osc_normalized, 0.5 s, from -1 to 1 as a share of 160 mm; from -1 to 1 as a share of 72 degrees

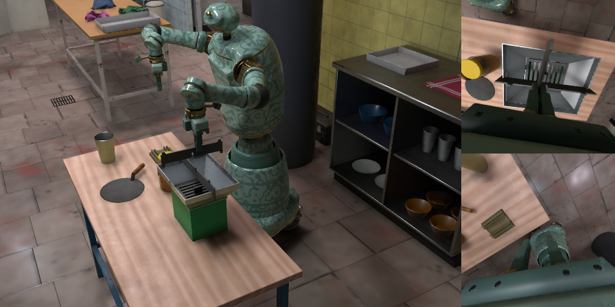R 450 -66 264, 0 0 -100, -22 -98 0, 32. L 471 623 297, 0 -1 -100, -4 100 -1, 4. Base. Camera 860 2062 1111, -29 -82 -49, -94 35 -4

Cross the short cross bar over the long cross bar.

[0.000, 0.000, 0.000, 0.000, 0.000, 0.000, 0.42, 0.002, 0.151, -0.118, -0.006, 0.004, 0.054, 1.00, 0.000, 0.000, 0.000]
